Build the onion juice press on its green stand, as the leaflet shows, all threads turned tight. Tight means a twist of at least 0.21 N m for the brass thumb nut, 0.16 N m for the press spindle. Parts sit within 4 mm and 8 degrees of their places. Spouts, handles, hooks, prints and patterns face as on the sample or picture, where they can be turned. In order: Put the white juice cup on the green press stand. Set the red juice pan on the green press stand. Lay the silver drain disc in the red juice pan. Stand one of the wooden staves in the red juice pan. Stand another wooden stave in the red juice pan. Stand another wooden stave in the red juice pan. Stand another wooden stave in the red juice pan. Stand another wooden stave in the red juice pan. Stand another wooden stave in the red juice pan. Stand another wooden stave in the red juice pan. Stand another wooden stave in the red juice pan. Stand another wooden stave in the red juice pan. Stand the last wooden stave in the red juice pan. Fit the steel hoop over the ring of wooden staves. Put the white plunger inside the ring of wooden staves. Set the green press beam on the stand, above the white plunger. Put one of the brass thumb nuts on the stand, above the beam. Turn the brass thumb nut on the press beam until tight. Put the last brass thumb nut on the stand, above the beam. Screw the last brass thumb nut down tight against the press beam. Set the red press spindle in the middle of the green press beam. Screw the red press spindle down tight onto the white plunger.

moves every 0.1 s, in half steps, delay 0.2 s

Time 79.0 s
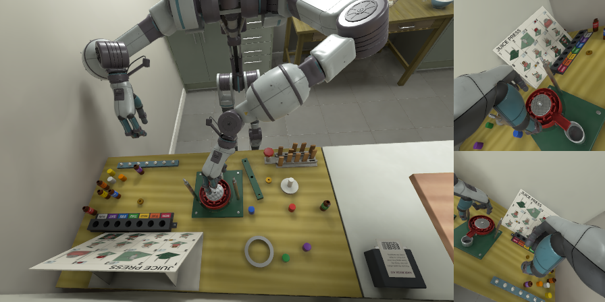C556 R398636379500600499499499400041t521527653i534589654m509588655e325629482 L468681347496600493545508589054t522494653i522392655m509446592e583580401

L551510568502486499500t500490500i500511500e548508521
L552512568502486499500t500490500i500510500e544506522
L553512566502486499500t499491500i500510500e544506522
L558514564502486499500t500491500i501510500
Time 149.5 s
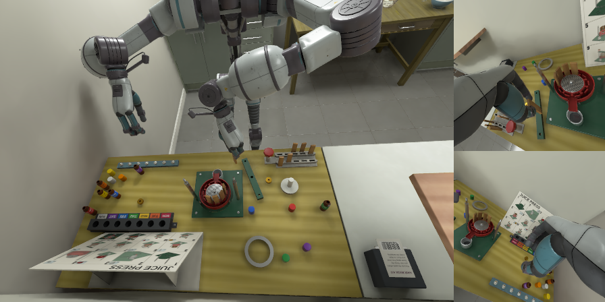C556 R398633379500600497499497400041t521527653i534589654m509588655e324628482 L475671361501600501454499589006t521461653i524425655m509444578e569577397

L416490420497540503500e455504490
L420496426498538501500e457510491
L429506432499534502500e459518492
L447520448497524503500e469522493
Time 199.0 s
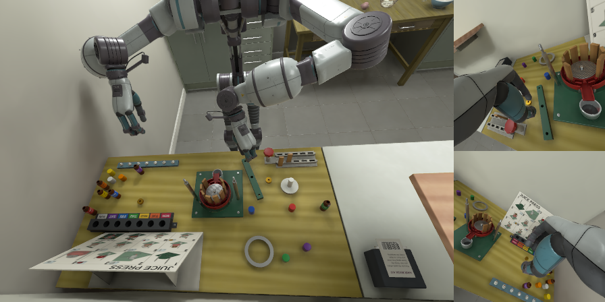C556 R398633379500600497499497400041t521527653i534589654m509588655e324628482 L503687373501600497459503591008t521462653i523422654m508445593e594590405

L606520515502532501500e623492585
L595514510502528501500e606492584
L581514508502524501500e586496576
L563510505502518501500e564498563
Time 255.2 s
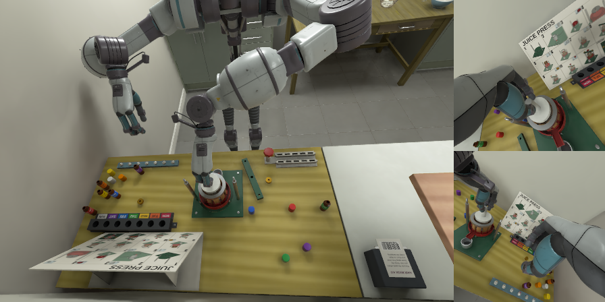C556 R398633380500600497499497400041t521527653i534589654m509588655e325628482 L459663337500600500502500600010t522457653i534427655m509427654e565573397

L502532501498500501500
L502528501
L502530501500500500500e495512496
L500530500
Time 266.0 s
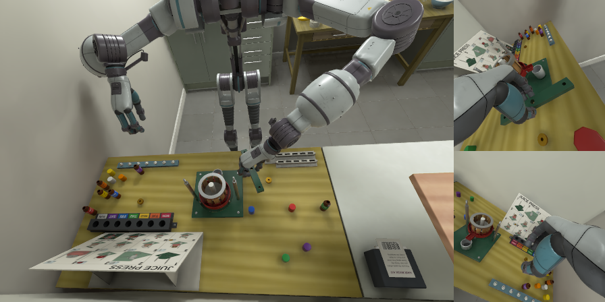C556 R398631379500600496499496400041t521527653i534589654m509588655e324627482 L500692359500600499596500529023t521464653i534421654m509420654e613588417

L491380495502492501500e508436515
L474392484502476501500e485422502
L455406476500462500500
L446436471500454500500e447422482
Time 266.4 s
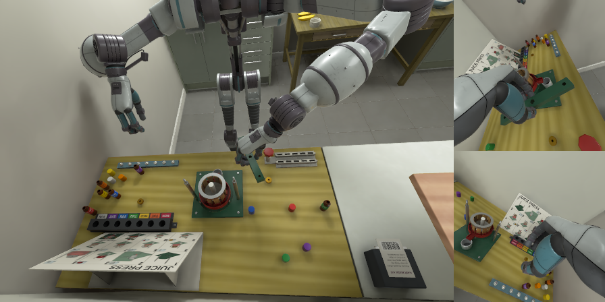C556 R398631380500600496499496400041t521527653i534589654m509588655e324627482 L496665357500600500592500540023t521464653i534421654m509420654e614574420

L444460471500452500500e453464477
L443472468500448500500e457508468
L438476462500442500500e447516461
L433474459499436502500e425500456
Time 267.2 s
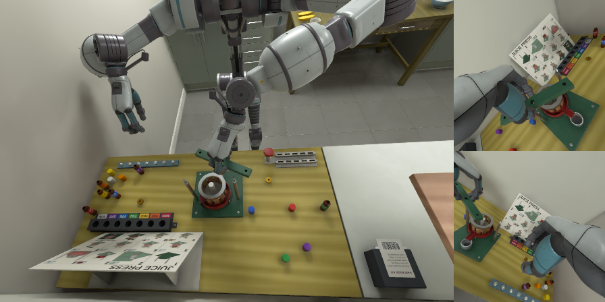C556 R398631380500600496499496400041t521527653i534589654m509588655e324627481 L470652342500600501530500596023t521464653i534421654m509420654e586564405

L458520475498458499500e414510472
L472536481498472499500e440520478
L488538490e467522486
L497528497500496500500
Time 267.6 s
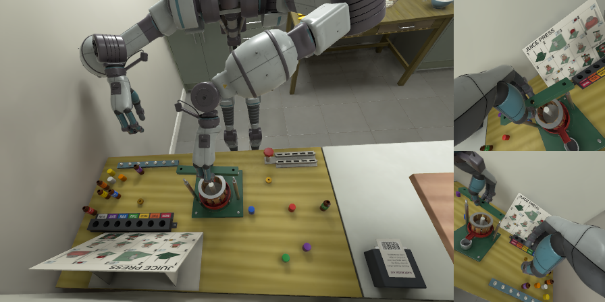C556 R398631380500600496499496400041t521527653i534589654m509588655e324627481 L461655337500600500504500600023t521464653i534421654m509420654e568565399

L500510500
hold
hold
hold
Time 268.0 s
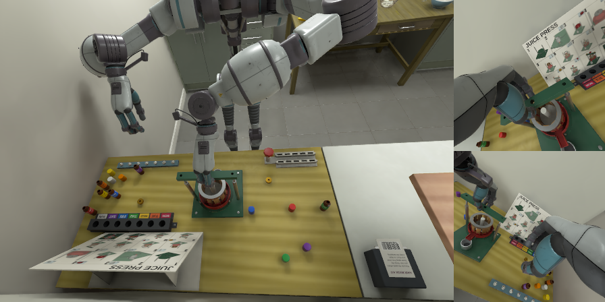C556 R398631380500600496499496400041t521527653i534589654m509588655e324627482 L461659337500600500502500600023t521464653i534421654m509420654e567567398

L502504499
L503510497
hold
hold
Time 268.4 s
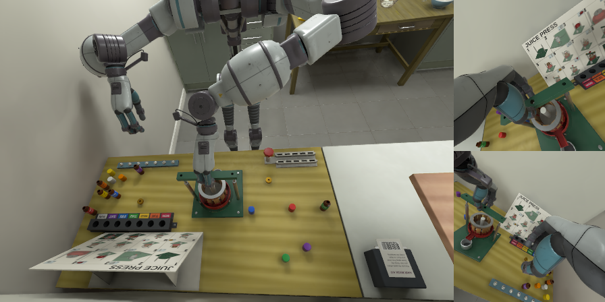C556 R398631379500600496499496400041t521527653i534589654m509588655e324627482 L461661336500600500502500600023t521464653i534421654m509420654e567568398

hold
L499498502
L499500502500498500500
L500504500
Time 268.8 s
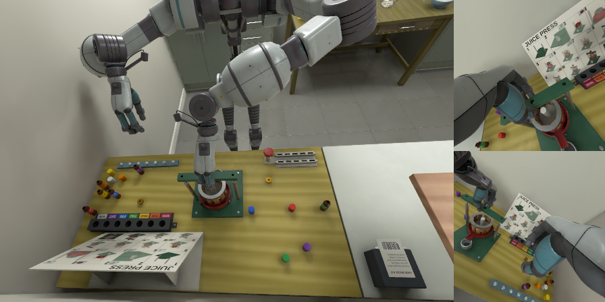C556 R398631380500600496499496400041t521527653i534589654m509588655e324627482 L461661336500600500502500600023t521464653i534421654m509420654e567568398

L500506500
L502508501
L500508500
L500508500
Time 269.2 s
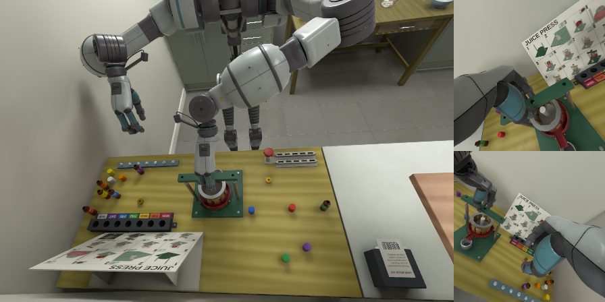C556 R398631379500600496499496400041t521527653i534589654m509588655e324627482 L461662336500600500501500600023t521464653i534421654m509420654e566569398

L499508502
L500508500
L500508500
L500508500
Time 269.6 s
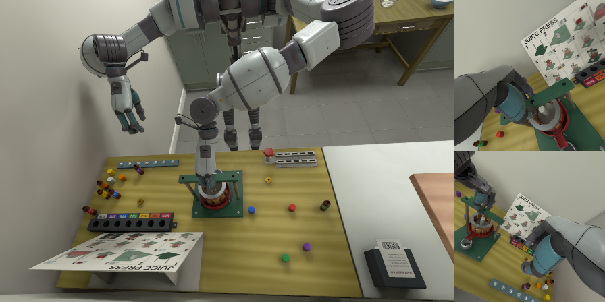C556 R398631380500600496499496400041t521527653i534589654m509588655e324627482 L461665336500600500501500600023t521464653i534421654m509420654e566571397

L499508502e496500499
L499508502e496500499
L499508502e496502499
L500508500
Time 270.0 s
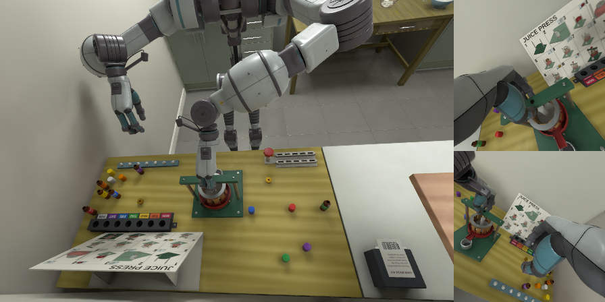C556 R398631379500600496499496400041t521527653i534589654m509588655e324627482 L461667336500600500501500600023t521464653i534421654m509420654e566572397

L500508500
L500510500
L500508500
hold
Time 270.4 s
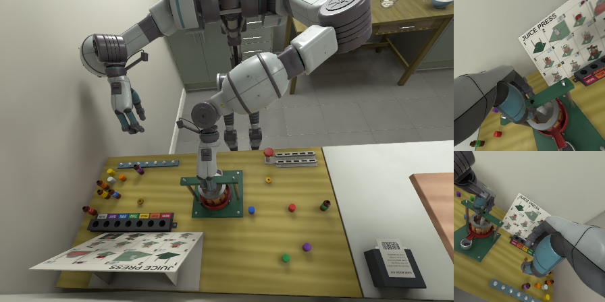C556 R398631380500600496499496400041t521527653i534589654m509588655e324627482 L461670336500600500501500600023t521464653i534421654m509421654e565573397

L500492500
L500488500
hold
hold
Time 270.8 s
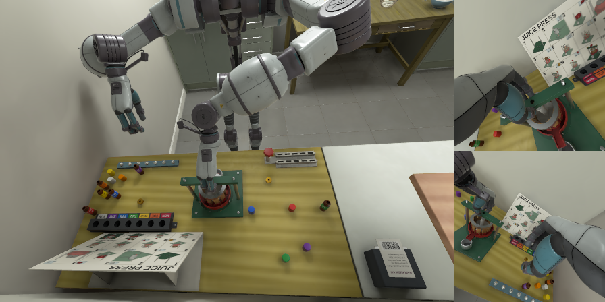C556 R398631379500600496499496400041t521527653i534589654m509588655e324627482 L461669336500600500501500600023t521464653i534421654m509420654e565573397

hold
hold
L499492502
hold
L500498500
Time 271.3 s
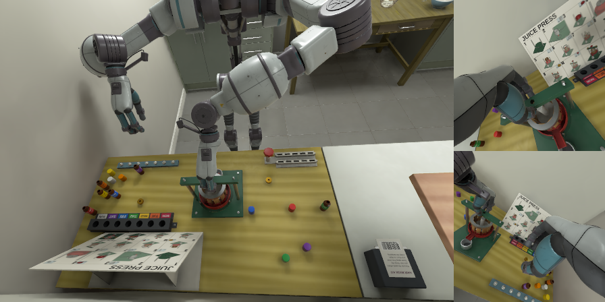C556 R398631380500600496499496400041t521527653i534589654m509588655e324627482 L461669336500600500501500600023t521464653i534421654m509420654e565573397

L500504500
L500504500
L500500500
hold
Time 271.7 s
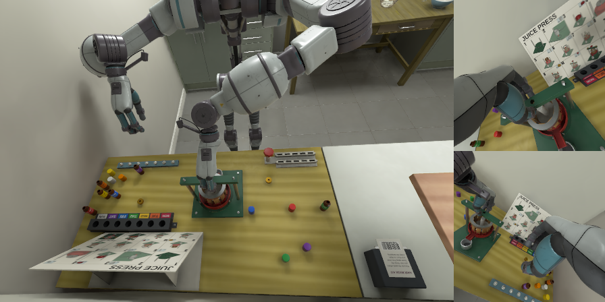C556 R398631380500600496499496400041t521527653i534589654m509588655e324627482 L461669336500600500501500600023t521464653i534421654m509420654e565573397

hold
L499500502t502475492i498513496m499511496
Lt501489497i499506498m499505498
Lt500501500i500499500m500501500
L500496500m500499500
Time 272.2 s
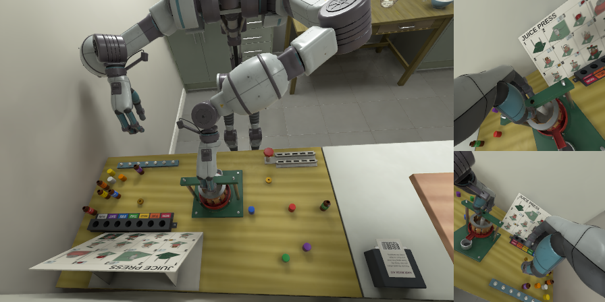C556 R398631380500600496499496400041t521527653i534589654m509588655e324627482 L461670337500600500501500600023t521464653i534421655m509420654e565574397

hold
Lt500500499i500499500m500499500
Lt500501500i500498500m500498500
Lt500505500i500494500m500494500
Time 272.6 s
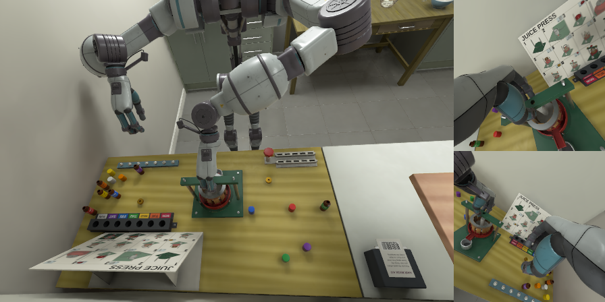C556 R398631380500600496499496400041t521527653i534589654m509588655e324627482 L461669337500600500501500600027t521466653i534419655m509419654e565573397

Lt500506500i500494500m500493500
Lm500496500
hold
hold
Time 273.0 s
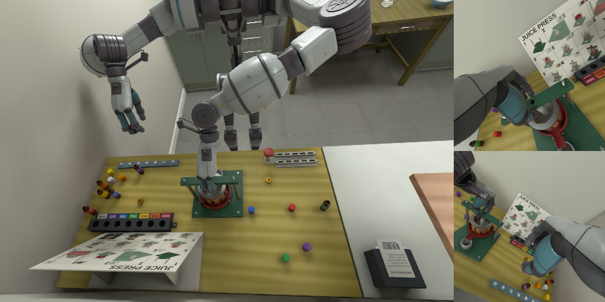C556 R398631380500600496499496400041t521527653i534589654m509588655e324627482 L461669337500600500501500600038t521471653i534413655m509412654e565574397

hold
hold
L500478500i500499500m500499500
L503456503
L519438520500496500500e523456515
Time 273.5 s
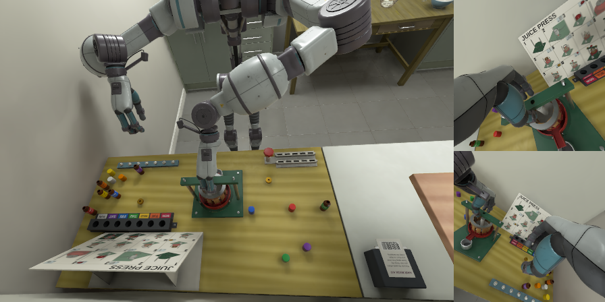C556 R398631380500600496499496400041t521527653i534589654m509588655e324627482 L461668337500600500501500600040t521472653i534412655m509412654e566573397

L539444543500492500500t500500501e540454520
L562476563500490500500e558470522
L579520578502488499500e569496521
L592542576502486499500e575510523
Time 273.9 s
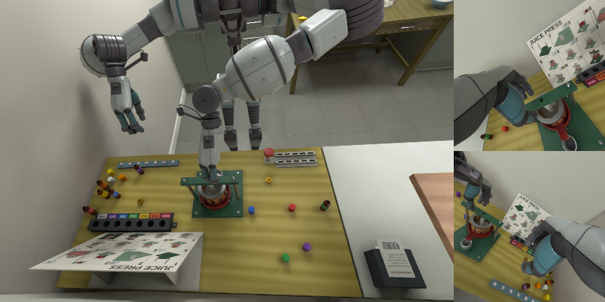C556 R398631380500600496499496400041t521527653i534589654m509588655e324627482 L471659347500600499496501600041t521473653i534411655m509411654e574565401

L600538564500484500500e579510528
L611536546502484499500e586512534
L619536528502484499500e588516539
L621532507502484499500e589516546
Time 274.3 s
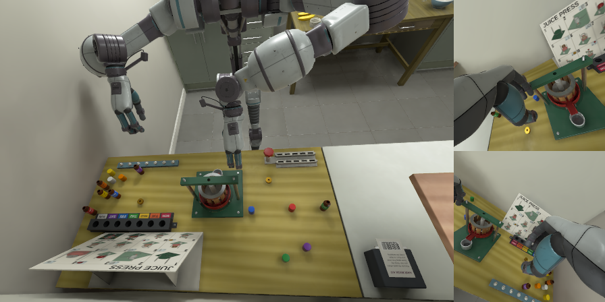C556 R398631380500600496499496400041t521527653i534589654m509588655e324627482 L493666359500600499484501599041t521472654i534411655m509411654e591567407

L618540496502486499500e581522543
L597568492501488498500e558538528
L569596492500492500500e532554512
L535608494500496500500e506560494
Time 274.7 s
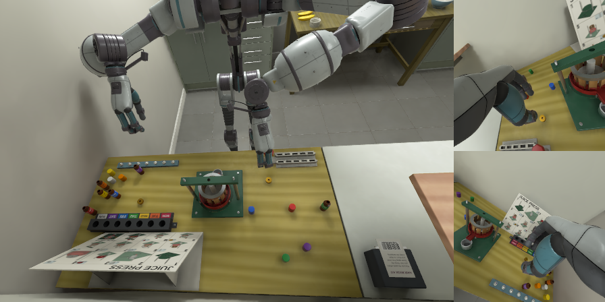C556 R398631380500600496499496400041t521527653i534589654m509588655e324627482 L515678359500600500475500597041t521472654i534411655m509411654e608573416

L511608497e488562484
L499596502e481558482
L498576501e483548487
L500556500e486536490
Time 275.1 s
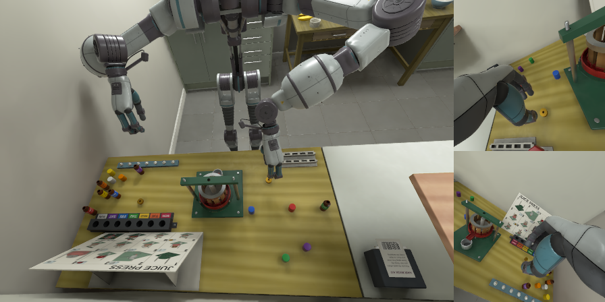C556 R398631379500600496499496400041t521527653i534589654m509588655e324627482 L518698358500600500474500597041t521472654i534411655m509411654e608585413

L499542502500500500500
L500520500
hold
hold
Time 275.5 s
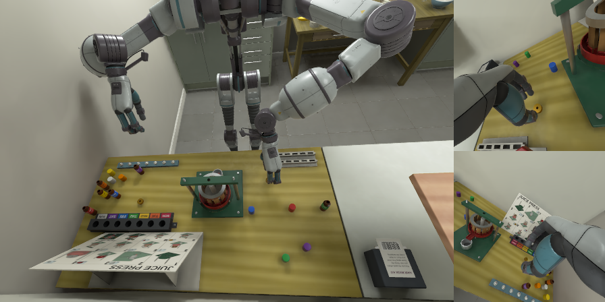C556 R398631380500600496499496400041t521527653i534589654m509588655e324627482 L518707358500600500474500597041t521472654i534411655m509411654e606591412

hold
L500516500500492500500
L501532498500484500500
L500544500500486500500
L499544498500492500500e482528490
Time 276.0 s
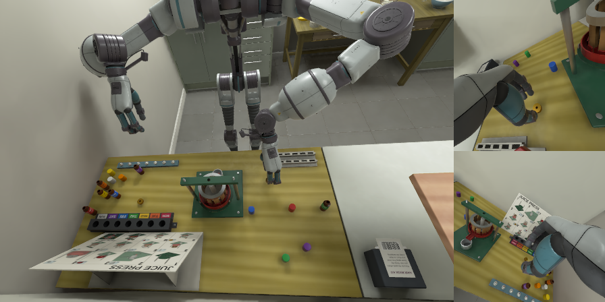C556 R398631380500600496499496400041t521527653i534589654m509588655e324627482 L518709358500600500470500595041t521472654i534411655m509411654e604594411

L498538499500496500500e484520491
L500528500e489516495
L501516502
L500504500
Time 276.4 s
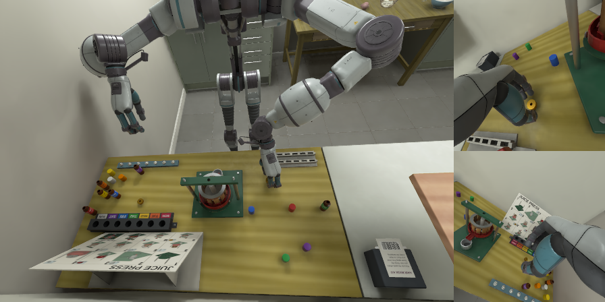C556 R398631379500600496499496400041t521527653i534589654m509588655e324627481 L518717358500600500464500593041t521472654i534411655m509411654e601599409

hold
hold
L500502500e503510503
L500504500e508518507
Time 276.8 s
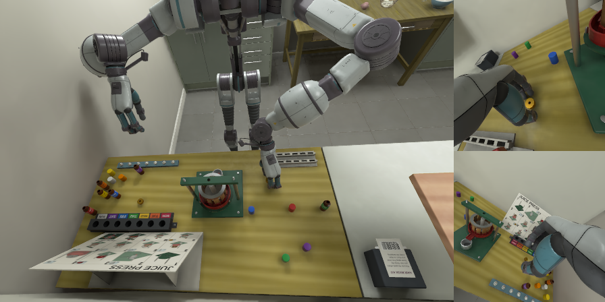C556 R398631380500600496499496400041t521527653i534589654m509588655e324627482 L518719358500600500464500593041t521472654i534411655m509411654e601600409

hold
hold
Lt501501500
hold
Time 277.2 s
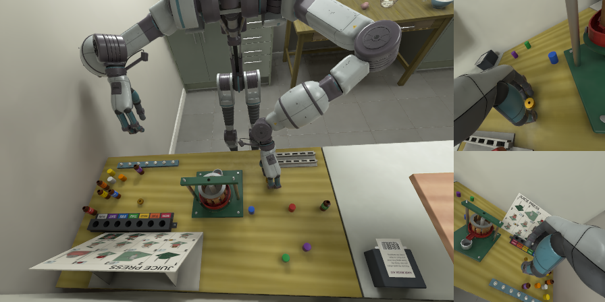C556 R398631380500600496499496400041t521527653i534589654m509588655e324627482 L518719358500600500465500593041t521472653i534411655m509411654e602602410

Lt501497500i500502500m500501500
Lt501494500i500506500m500505500
Lt500490500i500509500m500508500
Lt500488500i500510500m500510500
Lt500494500i500506500m500510500
Lt500495500i500506500m500505500
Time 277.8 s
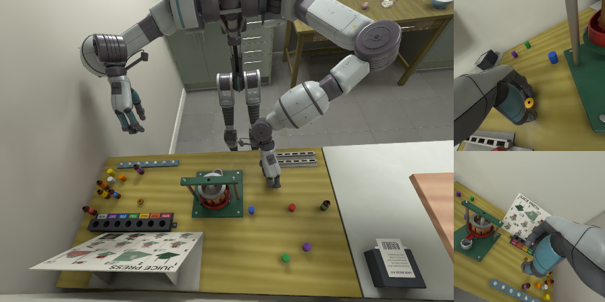C556 R398631380500600496499496400041t521527653i534589654m509588655e324627482 L518719358500600500465499594028t521466654i534419655m509417654e602602410

Lt501494498i499503499m500501499
Lt502483495i499506498m499505497
Lt503475491i498509496m499509495
Lt503476492i498511497m499510496
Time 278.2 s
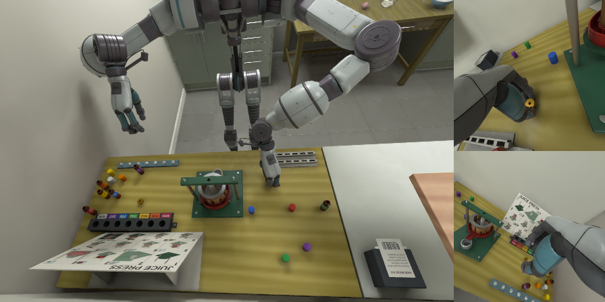C556 R398631380500600496499496400041t521527653i534589654m509588655e324627482 L518719358500600500465499594020t521463654i534424655m509422655e602602410

Lt503475492i498512496m499511496
Lt503476492i498513496
Lm500512495
L500498500
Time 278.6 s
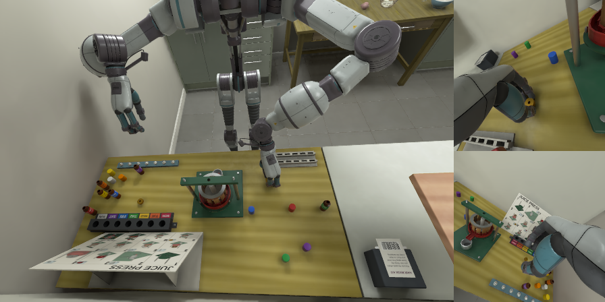C556 R398631380500600496499496400041t521527653i534589654m509588655e324627482 L518719358500600500465500593017t521460653i534423655m508422654e602602410

L500480500
L500460500
L500448500t503477492i498512496m499510496
L500444500e509464505
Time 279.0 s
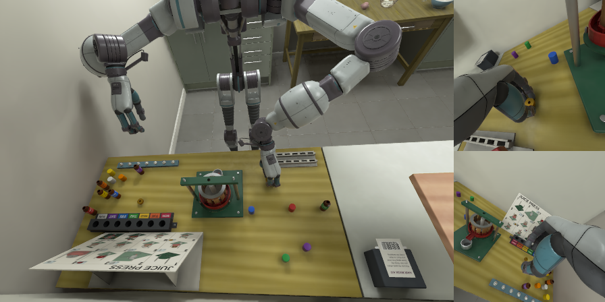C556 R398631379500600496499496400041t521527653i534589654m509588655e324627482 L518716358500600500465500594017t521460653i534424655m509422654e604600411

L498426499e511450505
L495402496t503479493i497512496m500510496e512440508
L482390490500496500500e501438502
L467390479500490500500e480440492
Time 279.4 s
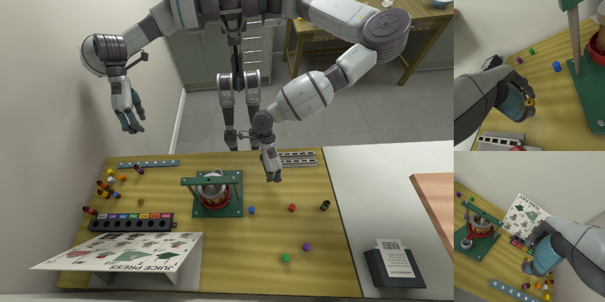C556 R398631380500600496499496400041t521527653i534589654m509588655e324627482 L518699358500600500465500593016t520460653i534424655m508422654e606590412

L443400466501486498500e449450474
L427410457502482499500e428458463
L416422452502480499500e412466459
L415424449500478500500e407468461
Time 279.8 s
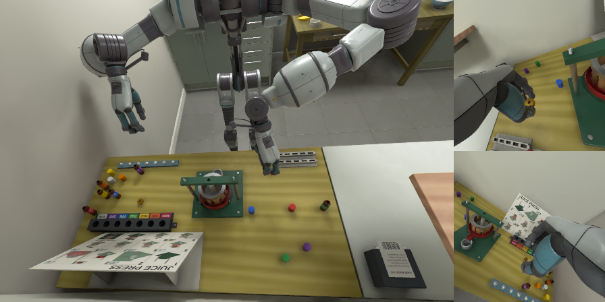C556 R398631380500600496499496400041t521527653i534589654m509588655e324627481 L507678352500600500456500590016t520460653i534423655m508422654e598579408

L418428452500480500500e408470466
L427434459500482500500e414476472
L438444464498484499500e425482477
L450458470498488499500e438486485
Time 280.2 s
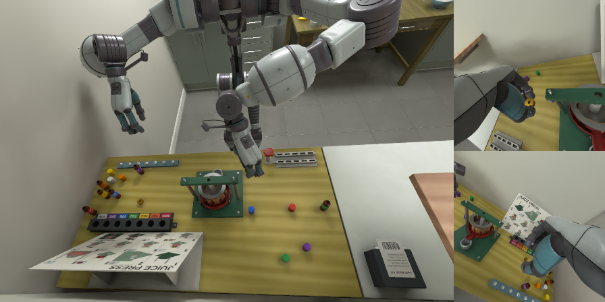C556 R398631379500600497499497400041t521527653i534589654m509588655e324627481 L492664342500600501444499583016t520460653i534423655m508422654e579573400

L468492480500492500500
L485512489
L497518497
L500506500498500499500
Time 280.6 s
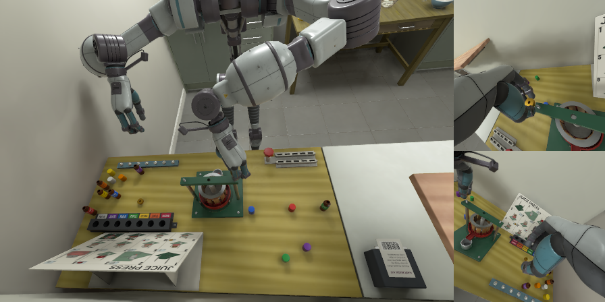C556 R398631380500600496499496400041t521527653i534589654m509588655e324627482 L482658337500600500437500578016t520460653i534423655m508422654e569573398

L500496500
hold
hold
L498506499
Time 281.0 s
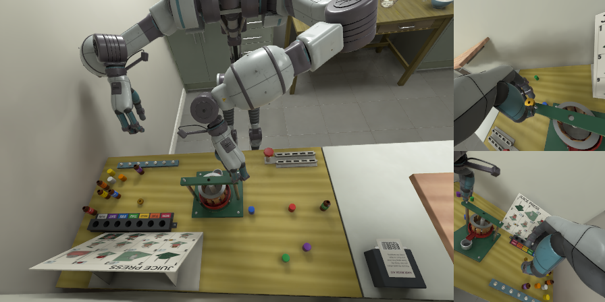C556 R398631380500600496499496400041t521527653i534589654m509588655e324627482 L482659337500600500437500578016t520460653i534423655m508422654e569573398

L498510499
L498512499
L498510499
L498510499
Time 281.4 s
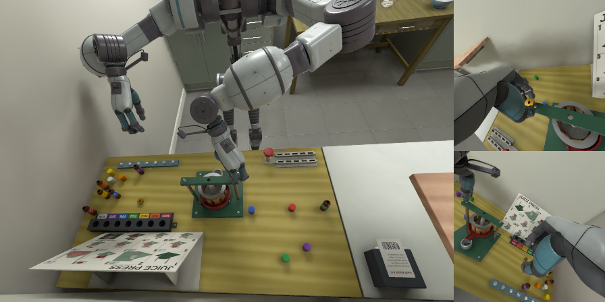C556 R398631380500600496499496400041t521527653i534589654m509588655e324627482 L482661336500600500437501578016t520460653i534423655m508422654e568574397

L498510499
L498510499i497513495
L500512500
L500514500
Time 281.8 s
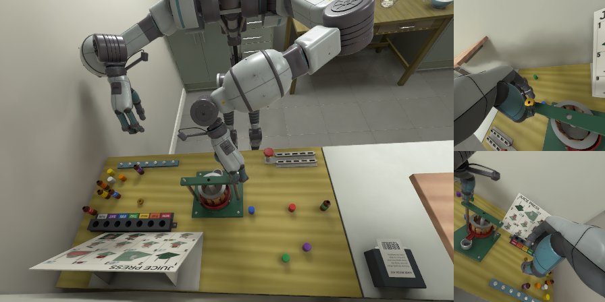C556 R398631380500600496499496400041t521527653i534589654m509588655e324627482 L481663336500600500437501578016t520460653i534423655m508422654e568575397

L500510500t504478492i498514495m500511495
L500504500
L500496500t504476492
L498490499
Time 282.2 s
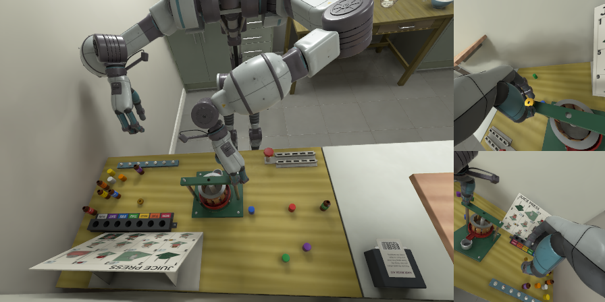C556 R398631380500600496499496400041t521527653i534589654m509588655e324627482 L482665336500600500437501578016t520460653i534424654m508423653e568577397

hold
hold
hold
hold
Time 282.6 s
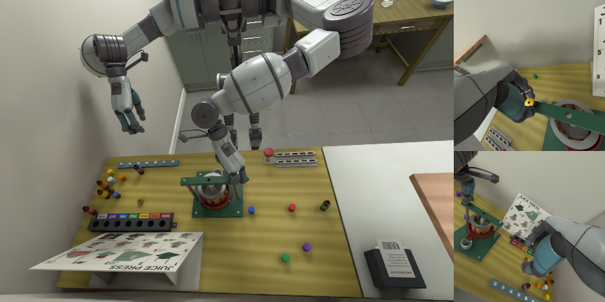C556 R398631379500600496499496400041t521527653i534589654m509588655e324627482 L482664336501600500437500578016t520460653i534424654m508423653e568576397

L500496500
hold
L498500499
L499506502
